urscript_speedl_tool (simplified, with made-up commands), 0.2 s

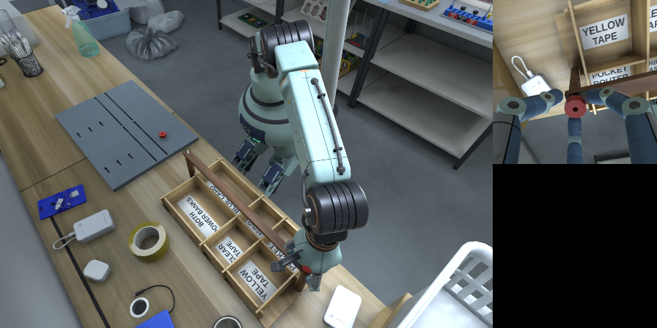R 133 638 229, 0 100 0, 5 0 100, 34, tips 0 -25 147, 22 12 146, -22 12 147. Base. Camera 810, 0 78 63, 100 0 0

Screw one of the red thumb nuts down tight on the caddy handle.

speedl(in_tool([0.000, 0.000, 0.000, 0.01, 0.00, -0.03]), a=5)
rq_move(192)
set_thumb([0.000, 0.000, 0.000])
set_index([0.000, 0.000, 0.000])
set_middle([0.000, 0.000, 0.000])
set_base([0.000, 0.000, 0.00])
